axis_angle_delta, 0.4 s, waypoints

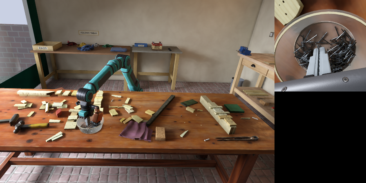R 898 -340 804, 0 0 -100, -94 35 0, 1. Base. Camera 1886 -17 1543, -90 1 -44, 0 100 4

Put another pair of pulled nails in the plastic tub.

position: 0.0 -0.1 -0.1; gripper: 2.1
base: 0.0 0.0 0.0
